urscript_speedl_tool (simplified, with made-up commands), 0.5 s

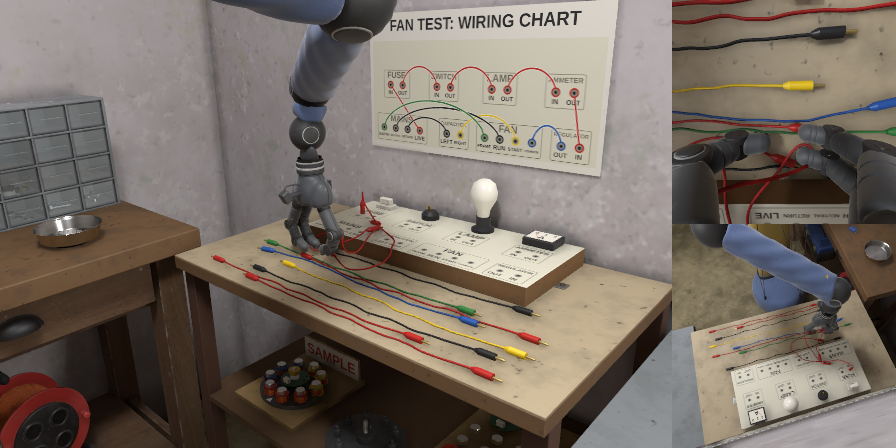R -62 472 1220, 2 100 -2, -64 3 77, 30, tips 0 -27 159, 15 26 160, -15 26 160. Base. Camera 496, -1 32 95, 100 4 0

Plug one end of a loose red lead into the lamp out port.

speedl(in_tool([0.005, 0.001, 0.032, 0.00, 0.00, 0.00]), a=5)
rq_move(204)
set_thumb([0.000, 0.000, 0.000])
set_index([0.000, 0.000, 0.000])
set_middle([0.000, 0.000, 0.000])
set_base([0.000, 0.000, 0.000])
